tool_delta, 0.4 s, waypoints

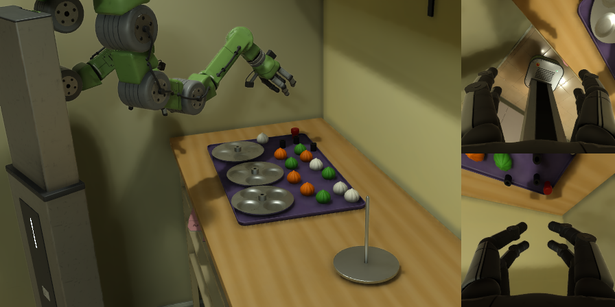R 143 593 1992, 56 73 38, -56 0 83, 33, tips 18 -25 147, 18 24 147, -18 24 147, -18 -25 147. L -303 629 1959, 0 100 0, 83 0 -56, 126, tips 18 74 147, 18 -74 147, -18 -74 147, -18 74 147. Base. Camera 1663, -2 38 92, 100 6 0

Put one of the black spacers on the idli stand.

R549500554500500500501i500500500m500500500r500500500 L500500573 B500500500
